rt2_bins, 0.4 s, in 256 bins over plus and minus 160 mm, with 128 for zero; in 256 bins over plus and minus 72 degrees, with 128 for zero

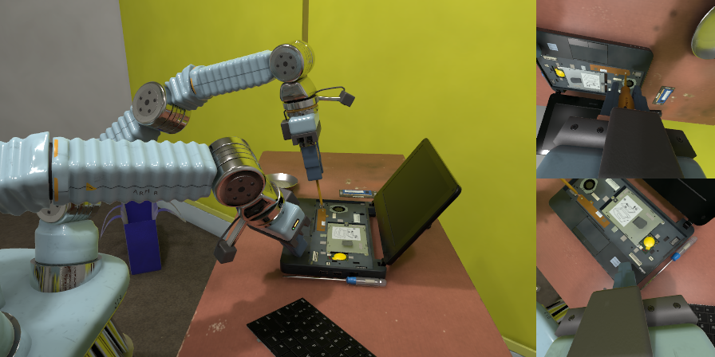R 637 -53 40, 36 50 -79, 81 -58 1, 0. L 661 136 105, 22 -3 -98, 6 100 -1, 25. Camera 666 -682 415, -11 92 -37, 99 12 -1

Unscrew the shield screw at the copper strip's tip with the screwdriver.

0 128 128 128 128 128 128 254 129 128 124 128 128 128 255
